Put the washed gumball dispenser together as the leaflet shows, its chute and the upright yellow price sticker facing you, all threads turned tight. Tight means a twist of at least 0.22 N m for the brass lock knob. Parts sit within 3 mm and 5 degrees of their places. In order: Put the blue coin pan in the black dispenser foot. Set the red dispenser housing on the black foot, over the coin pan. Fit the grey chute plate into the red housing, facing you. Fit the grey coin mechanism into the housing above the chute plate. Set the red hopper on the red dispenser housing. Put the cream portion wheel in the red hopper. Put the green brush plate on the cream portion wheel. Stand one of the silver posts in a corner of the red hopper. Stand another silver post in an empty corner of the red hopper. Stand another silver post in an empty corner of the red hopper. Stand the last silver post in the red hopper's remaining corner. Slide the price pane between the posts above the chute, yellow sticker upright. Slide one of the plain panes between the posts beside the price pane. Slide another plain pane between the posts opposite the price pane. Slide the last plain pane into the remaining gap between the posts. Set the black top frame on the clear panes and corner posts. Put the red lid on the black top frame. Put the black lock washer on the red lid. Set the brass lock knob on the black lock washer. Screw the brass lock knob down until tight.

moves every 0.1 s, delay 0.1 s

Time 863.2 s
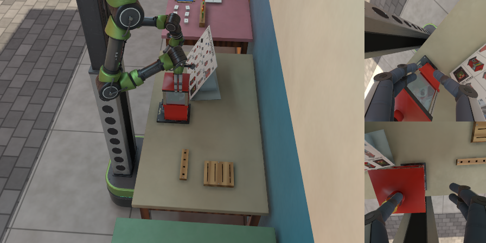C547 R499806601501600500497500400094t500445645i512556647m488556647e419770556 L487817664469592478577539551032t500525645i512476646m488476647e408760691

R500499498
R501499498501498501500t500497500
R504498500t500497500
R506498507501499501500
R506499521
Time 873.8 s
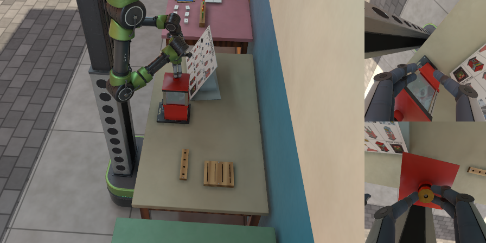C547 R495806620499600500520500402020t500481643i512519645m488517645e432774554 L487817664469592477577539551032t500525645i512476646m488476647e408760691

R500499499501521500500
R500499499501516500500
R500499499500512500500
R501499499500510500500
R501499499500509500500
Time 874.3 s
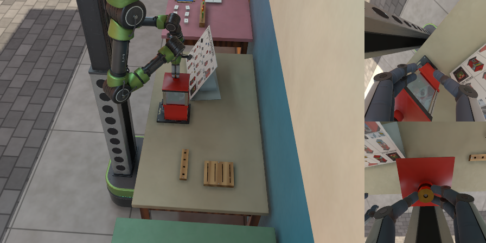C547 R495806620499600500497500400020t500481643i512519645m488517645e430773551 L487817664469592477577539551032t500525645i512476646m488476647e408760691

R501499499501509500500
R501499499501509500500
R501499498501510500500
R501499498500510499500
R500500499500500500500
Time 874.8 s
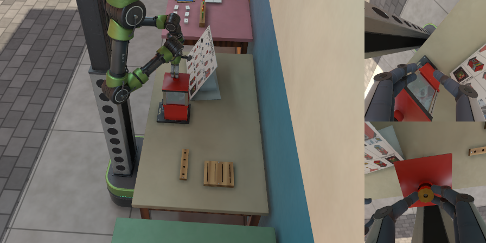C547 R495806620499600501486500401020t500480643i512519645m488517645e429772550 L487817664469592477577539551032t500525645i512476646m488476647e408760691

hold
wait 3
Rt500526488m500481492
Rt500513495i500489496m500491497
Rt500499500i500500501m500500501
Rt500499500i500502500m500501500
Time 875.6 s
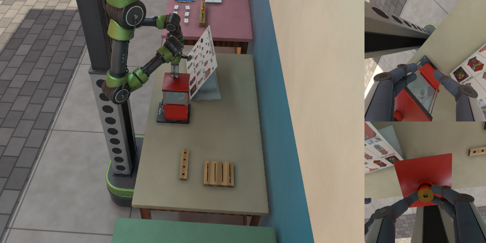C547 R495806620499600500488500401021t500480643i512519645m488517645e429772550 L487817664469592478577539551032t500525645i512476646m488476647e408760691

Rt500498500i500503500m500503500
Rt500497500i500504500m500504500
Rt500491500i500509500m500512500
Rt500485501i500512501m500515501
R500500500t500490502
